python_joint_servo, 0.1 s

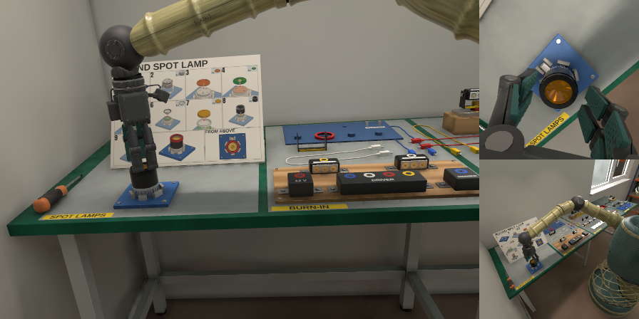R joints 121 -9 50 62 141 73 151, 829 239 95, 0 1 -100, -98 18 0, 69. Torso joints 397. Base. Camera 62 479 367, 79 -51 -35, -56 -82 -7
arm.servo_j([2.118, -0.159, 0.878, 1.076, 2.460, 1.269, 2.637])
arm.gripper.move(0.069)
torso.move(0.397)
base.move(0.000, 0.000, 0.000)

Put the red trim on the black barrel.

arm.servo_j([2.147, -0.109, 0.891, 1.147, 2.443, 1.262, 2.580])
arm.gripper.move(0.074)
